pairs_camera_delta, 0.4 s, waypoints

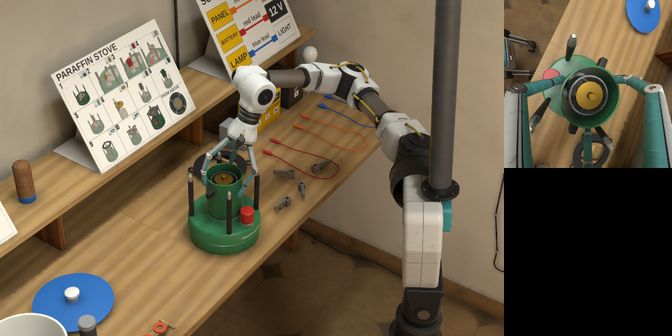R -80 45 2218, -33 86 39, -77 -49 41, 102, tips 0 -57 199, 48 29 199, -51 29 199. Base. Camera 1534, 2 -80 -59

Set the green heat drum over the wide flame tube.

position x=+0 y=+10 z=+6 grip=-15 thumb thumb_x=-1 thumb_y=+22 thumb_z=-1 index index_x=-23 index_y=-17 index_z=-3 middle middle_x=+26 middle_y=-18 middle_z=-3
